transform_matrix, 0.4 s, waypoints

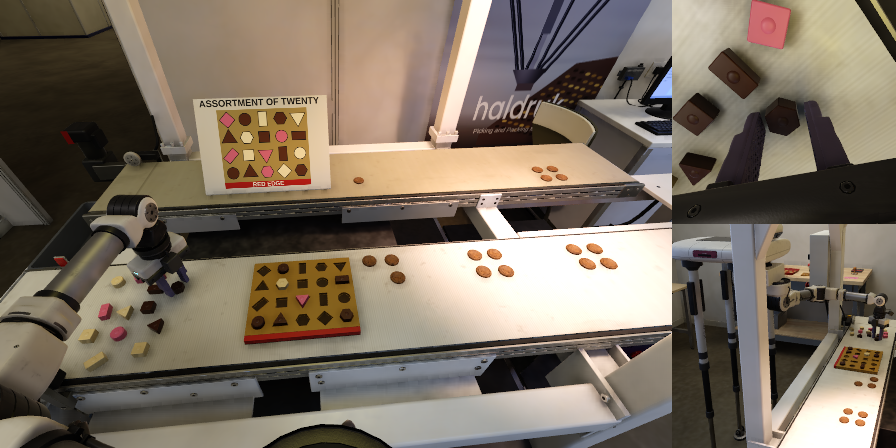R 708 345 21, -1 0 -100, 87 -48 0, 35. Base. Head -4 42. Camera 253 -6 608, 74 -5 -67, -7 -100 0
matrix: 0.484 0.875 -0.007 0.708 0.875 -0.484 -0.005 0.345 -0.007 -0.004 -1.000 0.021; gripper: 0.035
base: 0.000 0.000 0.000
head: -0.068 0.739

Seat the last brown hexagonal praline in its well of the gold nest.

matrix: 0.488 0.873 -0.011 0.708 0.873 -0.488 -0.006 0.345 -0.011 -0.006 -1.000 0.021; gripper: 0.022
head: -0.068 0.741
